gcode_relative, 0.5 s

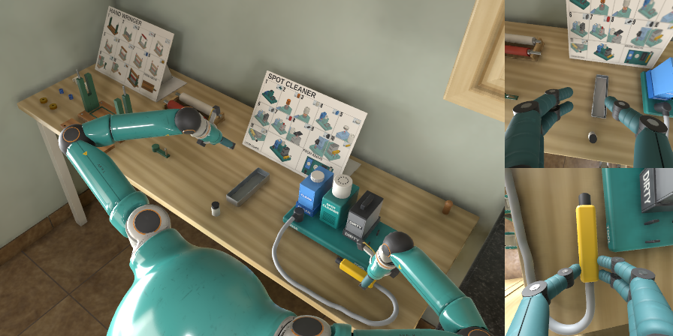R 463 -207 63, 14 23 -96, 99 -5 13, 21, tips 0 -19 145, 12 20 146, -12 20 146. L 487 363 245, 62 7 -78, 10 -99 -1, 46, tips 0 32 145, 12 -31 147, -12 -31 146. Base. Camera -340 -430 1219, 56 46 -69, 63 -78 0

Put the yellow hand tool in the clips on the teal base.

T1 G91 G1 X-1.1 Y3.6 Z44.7 A0.2 B0.1 C-29.0 S6.8
T2 G91 G1 X0.0 Y0.0 Z0.0 A0.0 B0.0 C0.0 S45.5
